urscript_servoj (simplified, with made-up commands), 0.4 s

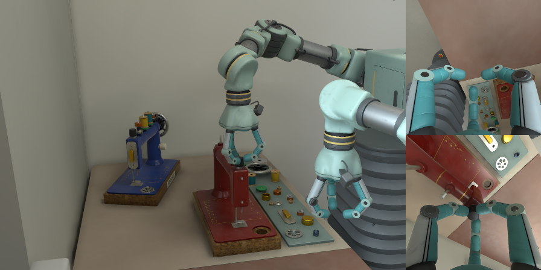R joints 111 -2 -110 72 -91 94 115, 517 75 214, 0 0 -100, -25 97 0, 18, tips 0 -18 133, 17 4 133, -11 12 132. L joints 92 67 -84 132 -124 116 44, 359 302 167, 0 0 -100, 95 30 0, 33, tips 0 24 133, 21 -12 132, -21 -12 132. Torso joints 348. Base. Camera 711 1112 600, -10 -95 -29, -99 11 -3
right: servoj([1.9424, -0.0435, -1.9116, 1.2500, -1.5911, 1.6392, 2.0080])
right: rq_move(222)
right: set_thumb([0.000, -0.018, 0.133])
right: set_index([0.017, 0.004, 0.133])
right: set_middle([-0.011, 0.012, 0.132])
left: servoj([1.6002, 1.1623, -1.4718, 2.3045, -2.1606, 2.0290, 0.7732])
left: rq_move(196)
left: set_thumb([0.000, 0.024, 0.133])
left: set_index([0.021, -0.012, 0.132])
left: set_middle([-0.021, -0.012, 0.132])
set_torso([0.348])
set_base([0.000, 0.000, 0.0000])

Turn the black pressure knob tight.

right: servoj([1.9980, -0.0265, -1.9029, 1.2531, -1.5706, 1.6882, 1.9176])
right: rq_move(197)
right: set_thumb([0.000, -0.026, 0.133])
right: set_index([0.023, 0.010, 0.133])
right: set_middle([-0.021, 0.015, 0.132])
left: servoj([1.6000, 1.1632, -1.4717, 2.3047, -2.1605, 2.0285, 0.7727])
left: rq_move(195)
left: set_index([0.021, -0.013, 0.133])
left: set_middle([-0.022, -0.013, 0.133])
